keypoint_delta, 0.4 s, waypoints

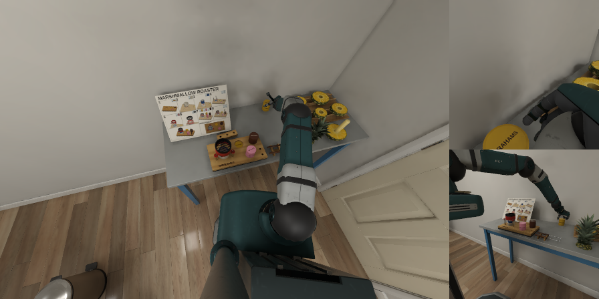R 326 788 824, -38 79 47, 79 1 62, 48, tips 15 4 124, 15 89 126, 6 44 74. Base. Camera 1722, 0 87 49, 100 0 0

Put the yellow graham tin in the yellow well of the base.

R492511510497500499504499504t500500500i500500500m500500500
